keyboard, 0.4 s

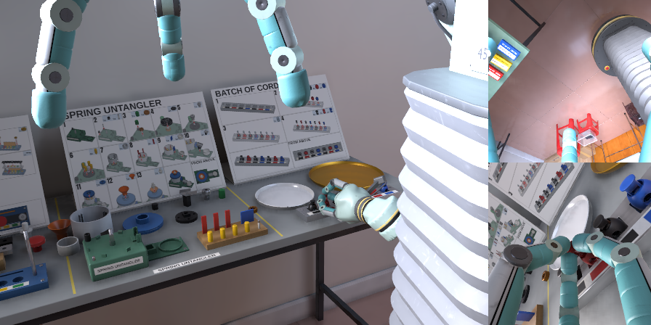R 186 503 1103, -41 16 90, 7 99 -14, 6, tips 0 -8 147, 11 6 146, -11 5 147. L -49 57 315, 0 100 0, -15 0 99, 142, tips 0 82 147, 71 -41 147, -71 -41 147. Base. Camera 553, -2 34 94, 100 5 0

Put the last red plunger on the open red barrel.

R> f2 x6 index 1 1 0
